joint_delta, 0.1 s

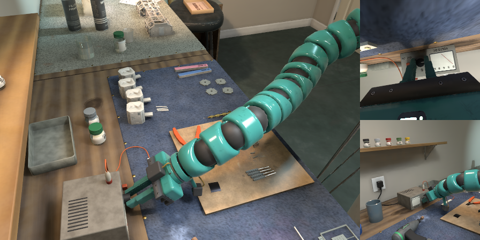R joints -28 22 -26 6 -56 -18 44, 539 527 33, 65 53 -55, -66 75 -5, 21. Torso joints 646. Camera 251 844 620, 35 -68 -64, -89 -45 0

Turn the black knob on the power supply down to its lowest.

R430536527461453485533495
